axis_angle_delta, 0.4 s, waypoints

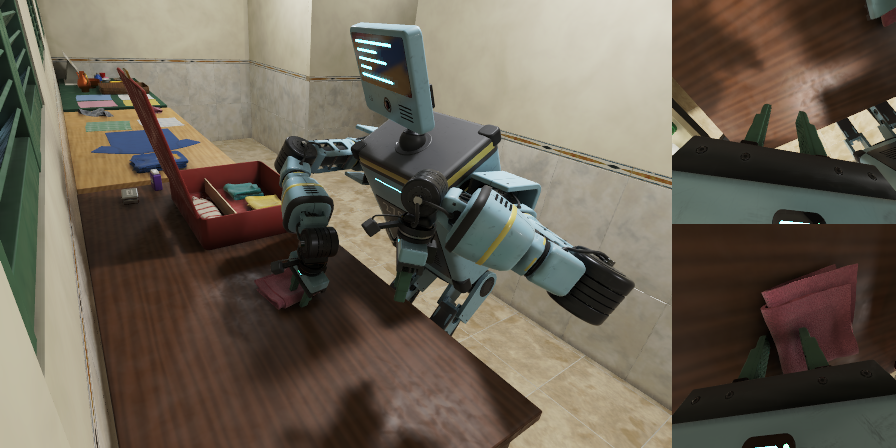R 483 32 24, 2 -37 -93, 8 -92 37, 42. L 407 306 195, 5 -5 -100, -65 -76 1, 36. Base. Camera 886 762 654, -51 -74 -45, -84 54 6

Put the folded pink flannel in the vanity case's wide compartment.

right position: 0.0 0.0 -0.4; rotation: 0.95 -0.30 0.05 0.1; gripper: 3.7
left position: 0.0 0.0 0.0
base: 0.0 0.0 0.0
